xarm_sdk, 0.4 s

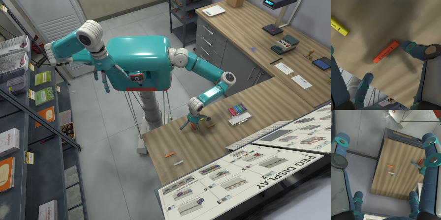R 352 -24 502, 0 0 -100, 0 100 0, 126, tips 0 -73 123, 72 0 123, 0 72 123, -72 0 123. L 324 365 45, 0 0 -100, 88 48 0, 68, tips 0 41 123, 96 0 108, 0 -41 123, -92 0 112. Base. Camera 873 300 1027, -55 -11 -83, -7 99 -8
right.set_servo_cartesian([352.5, -24.0, 501.5, 179.9, -0.1, -180.0])
right.set_gripper_position(850)
right.move_thumb(0.0, -72.6, 123.2)
right.move_index(72.4, 0.0, 123.3)
right.move_middle(0.0, 72.4, 123.3)
right.move_ring(-72.4, 0.0, 123.3)
left.set_servo_cartesian([324.0, 364.6, 44.8, -179.9, 0.2, 118.7])
left.set_gripper_position(457)
left.move_thumb(0.0, 40.6, 123.0)
left.move_index(95.8, 0.0, 108.4)
left.move_middle(0.0, -40.7, 122.9)
left.move_ring(-92.1, 0.0, 112.1)
base.move(0.0, 0.0, 0.0)

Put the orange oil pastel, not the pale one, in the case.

right.set_servo_cartesian([352.9, -24.1, 501.5, 179.9, -0.1, -180.0])
left.set_servo_cartesian([323.5, 365.4, 21.3, -179.9, 0.2, 118.2])
left.set_gripper_position(450)
left.move_thumb(0.0, 38.7, 123.0)
left.move_index(95.6, 0.0, 108.6)
left.move_middle(0.0, -38.8, 122.9)
left.move_ring(-96.1, 0.0, 108.2)
base.move(0.0, 0.1, 0.0)
